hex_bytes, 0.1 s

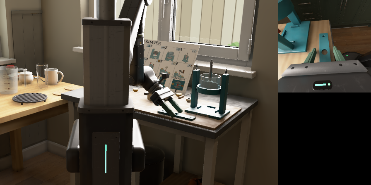R 176 474 1402, 64 62 -44, -56 -1 -83, 58. Base. Camera 505, 1 27 96, 100 -3 0

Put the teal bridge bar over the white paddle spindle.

8047F4804800800800D66800800800
